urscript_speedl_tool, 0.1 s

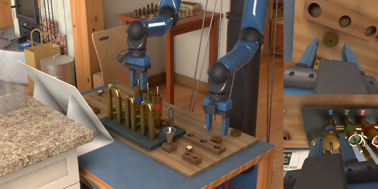R -33 655 1742, 0 100 0, 79 0 -61, 38. L 252 769 1558, -1 100 0, -76 0 65, 56. Base. Camera 829, -1 37 93, 100 3 0

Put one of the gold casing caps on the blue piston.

speedl(in_tool([-0.003, 0.002, 0.026, 0.00, 0.00, 0.00]), a=5) # right
rq_move(178) # right
speedl(in_tool([0.000, 0.000, 0.000, 0.00, 0.00, 0.00]), a=5) # left
rq_move(102) # left
set_base([0.000, 0.000, 0.00])
